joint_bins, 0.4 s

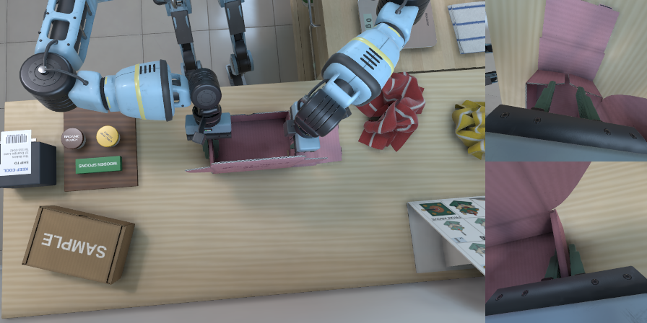R joints 129 23 -101 109 -120 86 -83, 557 -76 23, 57 -10 -81, -14 -99 3, 14. L joints 137 29 -101 84 -72 86 -44, 566 144 77, 0 -7 -100, 99 -12 1, 41. Torso joints 364. Base. Camera 695 -34 860, -12 4 -99, 21 98 2

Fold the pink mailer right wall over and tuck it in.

132 134 135 133 136 125 123 64 137 130 134 127 133 139 124 85 128 128 128 128
